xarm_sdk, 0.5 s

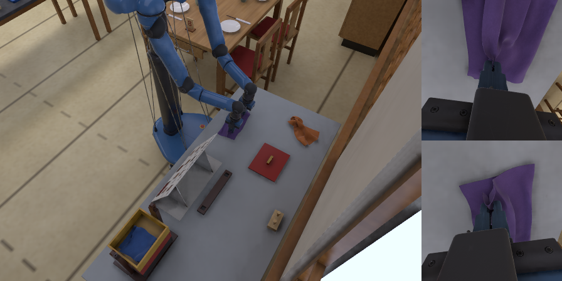R 510 -135 37, -10 0 -99, -99 -7 10, 7. L 499 32 36, -11 0 -99, -99 1 11, 2. Base. Camera 1024 -1156 1531, -32 48 -82, 84 55 0
right.set_servo_cartesian([509.7, -135.4, 37.3, 174.1, 0.6, -86.3])
right.set_gripper_position(67)
left.set_servo_cartesian([499.5, 31.8, 36.1, 173.8, 0.1, -90.3])
left.set_gripper_position(16)
base.move(0.0, 0.0, 0.0)

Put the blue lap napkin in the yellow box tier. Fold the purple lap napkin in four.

right.set_servo_cartesian([516.1, -136.3, 24.3, 172.6, 0.7, -86.3])
right.set_gripper_position(38)
left.set_servo_cartesian([506.7, 31.4, 23.6, 172.0, 0.0, -90.3])
left.set_gripper_position(0)
